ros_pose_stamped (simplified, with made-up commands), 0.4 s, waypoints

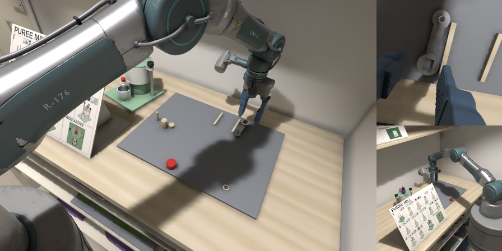R 746 -180 61, 1 3 -100, 1 100 3, 44. Base. Camera 113 -322 546, 64 36 -68, 54 -84 6
pose: {position: {x: 0.7459, y: -0.1803, z: 0.0606}, orientation: {x: 0.006, y: 1.000, z: 0.013, w: 0.003}}
gripper: {position: 0.0436}
base: {forward: 0.0000, left: 0.0000, turn_left: 0.000}

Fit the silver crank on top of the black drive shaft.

pose: {position: {x: 0.7470, y: -0.1802, z: 0.0332}, orientation: {x: 0.022, y: 1.000, z: 0.013, w: 0.002}}
base: {forward: 0.0001, left: 0.0000, turn_left: 0.000}
